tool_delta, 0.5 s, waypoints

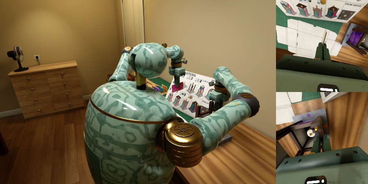R 422 499 859, 0 100 0, 90 0 44, 11. L 233 408 1066, 6 100 3, 43 0 -90, 2. Base. Camera 660, -2 39 92, 100 6 0

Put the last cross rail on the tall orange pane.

R500500518500500500489 L500500500500500500498 B500500500
